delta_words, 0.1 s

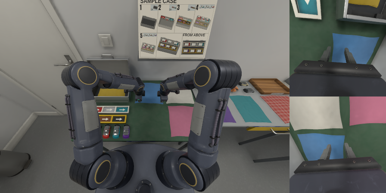R 139 641 475, 1 97 25, -1 25 -97, 44. L -43 640 479, 0 97 25, 2 -25 97, 45. Base. Head 0 52. Camera 705, 0 79 61, 100 0 0

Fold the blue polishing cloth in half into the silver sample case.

R down 12 away 28 cw 1 L down 12 away 30 tipaway 0 B500500500
